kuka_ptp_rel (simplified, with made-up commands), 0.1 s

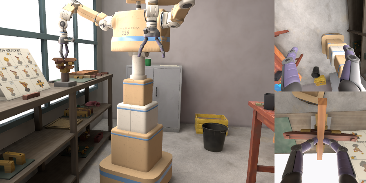R joints -29 123 10 115 -57 17 119, 304 -469 1037, -1 0 -100, 98 22 -1, 12, tips 0 -14 145, 0 14 146. L joints 110 34 -105 97 -84 15 -119, 410 273 1066, 0 0 -100, 0 -100 0, 126, tips 0 75 146, 0 -74 147. Torso joints 592. Base. Camera 1616 779 1078, -89 -43 -17, -44 90 1

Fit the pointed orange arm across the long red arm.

R: GRIP(0.2)
